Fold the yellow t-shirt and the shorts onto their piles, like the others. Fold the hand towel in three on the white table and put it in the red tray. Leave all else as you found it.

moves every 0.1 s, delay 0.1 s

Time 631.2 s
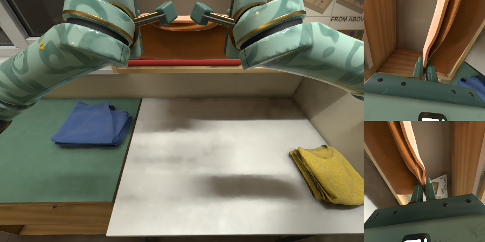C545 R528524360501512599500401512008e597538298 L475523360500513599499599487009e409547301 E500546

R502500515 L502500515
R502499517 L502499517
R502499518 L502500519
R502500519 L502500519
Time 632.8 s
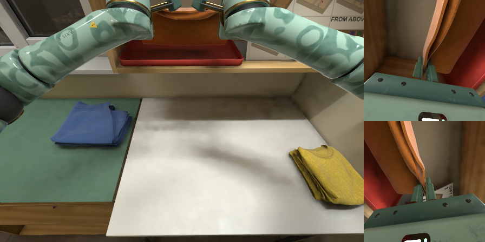C545 R530526393501513599500401513008e590537301 L477526393501514599500599486009e417542304 E500546

R500504518 L500503518499500500500
R500504518499500500500 L500503518
R501504518 L499504518
R500503517 L500505518
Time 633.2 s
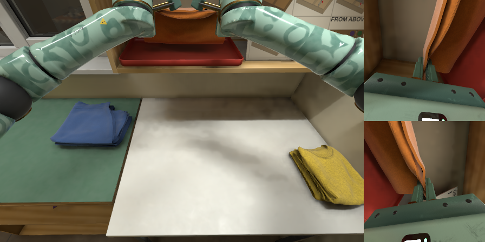C545 R530528400501514599500401514008e587537302 L477527400500514599500599486009e420541305 E500546

R500504517499500500500 L500504518499500500500
R500504518 L500504518498500500500
R501505518498500500500 L500505518498500500500
R500506517498500500500 L500506517498500500500
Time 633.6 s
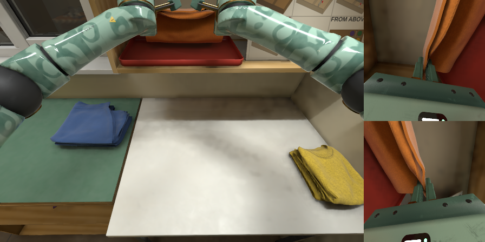C545 R530530408501516599500401516008e582536304 L477529409500516599500599484009e425540306 E500546

R500506517497500500500 L500507517497500500500
R500506517497500500500 L500507516497500500500
R500506515497500500500 L500507515497500500500
R500506513 L500506513
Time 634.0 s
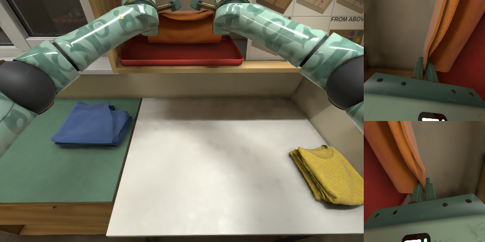C545 R530533417501520598500402520008e573535306 L477533417500520598500598480009e433538308 E500546

R500504509498500501500 L500504510498500500500
R500503506 L500502506
hold
R500500500 L500500500
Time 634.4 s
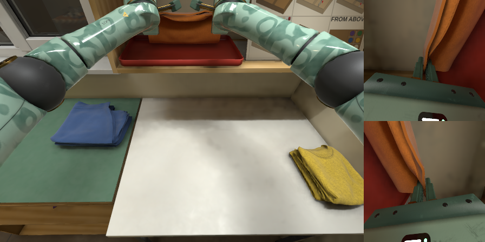C545 R530535420500522598501402522008e570535306 L477534420500522598500598478009e437537308 E500546

hold
hold
hold
hold
